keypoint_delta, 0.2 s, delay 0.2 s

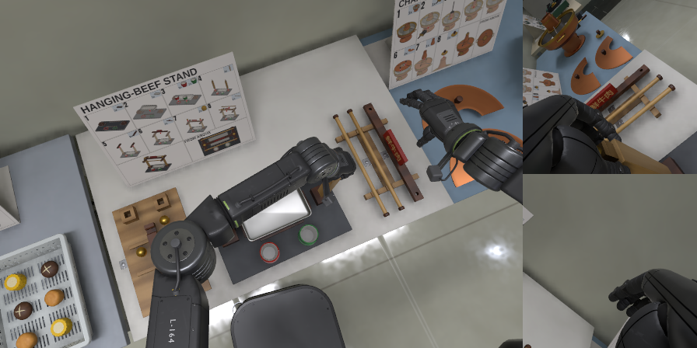R 317 674 316, -12 94 32, -31 -34 89, 81, tips 9 -12 102, 18 86 105, 3 84 105, -10 84 102, -23 83 89. L 179 825 236, -8 100 -6, -91 -10 -41, 18, tips 12 -26 107, 20 -56 105, 3 -57 104, -10 -69 102, -23 -70 92. Base. Camera 1047, 0 96 28, 100 0 0

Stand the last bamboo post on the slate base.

R500500500498498504501502496t500500501m500500500r500500500l500500500 L500512500513501505486498493t501469488i498514495m500514494r500500500l500500500 B500500500
